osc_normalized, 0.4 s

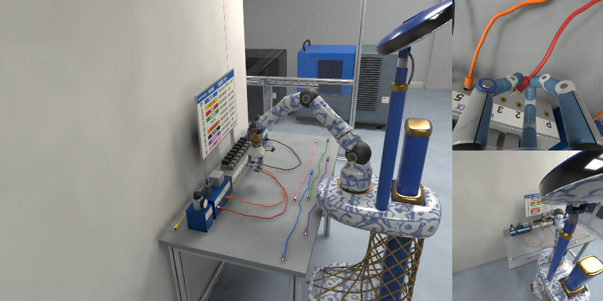R 577 -105 912, 2 -1 -100, 7 100 -1, 8, tips 0 -16 147, 8 8 144, -4 8 142. Base. Camera 21 1568 1928, 36 -82 -45, -93 -37 -7

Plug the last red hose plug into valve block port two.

[0.196, 0.136, -0.207, 0.004, -0.003, 0.340, 0.75, 0.000, 0.025, -0.029, -0.031, -0.018, -0.037, 0.031, -0.018, -0.037, 0.000, 0.000, 0.000]
